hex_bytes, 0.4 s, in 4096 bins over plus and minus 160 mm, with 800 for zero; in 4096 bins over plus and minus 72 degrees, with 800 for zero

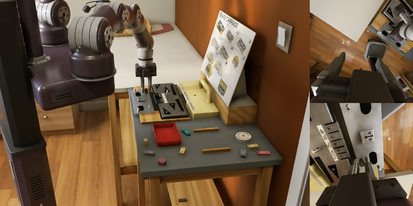R -49 644 1440, 0 100 0, -100 0 -9, 22. L -233 408 1529, 0 100 0, 52 0 -85, 94. Base. Camera 688, -1 45 90, 100 1 0

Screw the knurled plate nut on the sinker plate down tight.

7FD8148038037F8338C3E800800800800800800000800800800
